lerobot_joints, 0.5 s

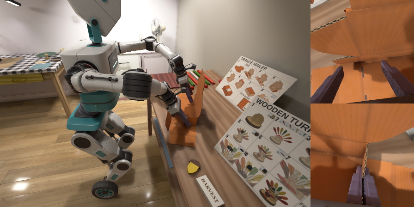R joints 104 36 -125 112 -129 63 -78, 550 -191 19, 57 -11 -81, -18 -98 0, 3. L joints 96 14 -102 79 -105 66 -121, 608 16 69, 43 -9 -90, -21 -98 0, 87. Torso joints 276. Base. Camera 344 -825 585, 2 83 -56, 100 -3 0
{"right_j1.pos": 103.7, "right_j2.pos": 35.5, "right_j3.pos": -124.9, "right_j4.pos": 111.6, "right_j5.pos": -129.2, "right_j6.pos": 63.0, "right_j7.pos": -77.6, "right_grip.pos": 2, "left_j1.pos": 95.7, "left_j2.pos": 13.8, "left_j3.pos": -102.2, "left_j4.pos": 79.3, "left_j5.pos": -104.7, "left_j6.pos": 65.8, "left_j7.pos": -121.0, "left_grip.pos": 68, "t1.pos": 276.4, "forward.pos": 0.0, "left.pos": 0.0, "turn_left.pos": 0.0}

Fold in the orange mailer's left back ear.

{"right_j1.pos": 101.3, "right_j2.pos": 34.8, "right_j3.pos": -125.7, "right_j4.pos": 108.7, "right_j5.pos": -129.2, "right_j6.pos": 60.4, "right_j7.pos": -78.5, "right_grip.pos": 3, "left_j1.pos": 96.8, "left_j2.pos": 24.5, "left_j3.pos": -104.0, "left_j4.pos": 86.3, "left_j5.pos": -115.9, "left_j6.pos": 57.0, "left_j7.pos": -119.4, "left_grip.pos": 0, "t1.pos": 275.1, "forward.pos": 0.0, "left.pos": 0.0, "turn_left.pos": 0.0}
